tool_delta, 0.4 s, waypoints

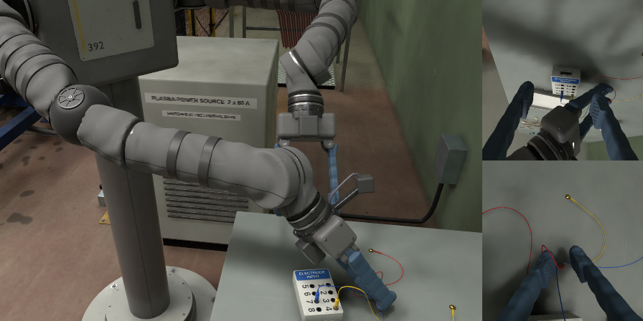R 209 526 445, 64 74 -21, 24 -45 -86, 20. L 108 451 566, -2 76 -65, 100 0 -3, 76. Camera 553, 0 53 85, 100 1 0

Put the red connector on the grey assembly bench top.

R494500482 L500500500
